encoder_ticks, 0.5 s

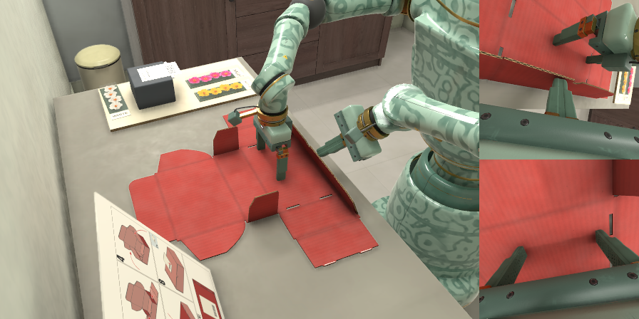R joints 108 7 -103 62 -112 95 26, 628 -38 15, 1 0 -100, -2 -100 0, 110. L joints 116 38 -110 125 -146 54 102, 533 41 70, 49 -48 -73, 0 -83 55, 0. Torso joints 174. Base. Camera 965 678 703, -26 -71 -66, -93 36 -3
3277,2126,880,2749,777,3129,2349,110,3368,2484,791,3474,383,2661,3209,0,174,0,0,2048

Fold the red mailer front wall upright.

3268,2124,880,2740,780,3122,2338,110,3305,2466,781,3360,382,2558,3199,0,173,0,0,2048
